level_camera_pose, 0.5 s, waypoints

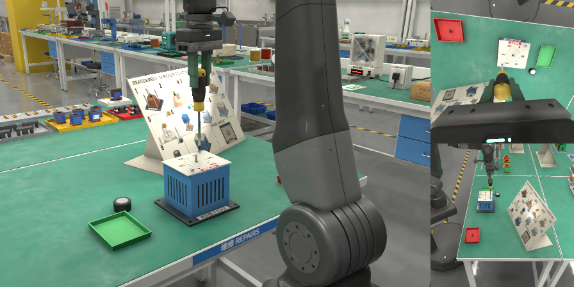R -35 175 963, -1 100 0, -64 0 -77, 31. Base. Camera 469, 0 32 95, 100 -1 0
R491544491499600500436500423031 B500500500

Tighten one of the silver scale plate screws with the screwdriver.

R491542491499600500457500410021
